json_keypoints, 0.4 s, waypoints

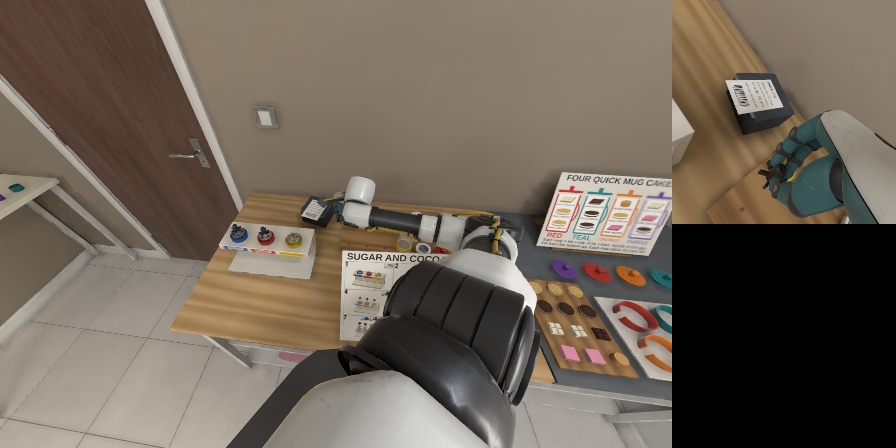R 407 -512 178, 1 0 -100, 85 -52 1, 6, tips 15 37 123, 24 60 125, 6 56 124, -10 42 56, -22 41 51. Base. Head -49 47. Camera 42 -67 757, 45 -51 -73, -75 -66 0
{"arm": {"points": [405.6, -511.4, 298.3, 395.8, -505.0, 178.2, 418.1, -518.6, 178.5], "thumb": [15.0, 37.3, 123.3], "index": [23.5, 60.5, 124.8], "middle": [5.6, 56.3, 124.1], "ring": [-10.4, 41.8, 56.2], "little": [-21.6, 41.2, 51.3]}, "base": [0.0, 0.0, 0.000], "head": [-0.854, 0.818]}

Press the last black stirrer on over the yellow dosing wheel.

{"arm": {"points": [401.9, -424.2, 356.2, 395.4, -418.7, 236.1, 411.4, -430.7, 236.4], "thumb": [15.9, 45.4, 120.0], "index": [22.6, 54.3, 122.8], "middle": [5.5, 53.2, 122.8], "ring": [-10.6, 42.1, 55.7], "little": [-21.1, 41.2, 51.4]}}
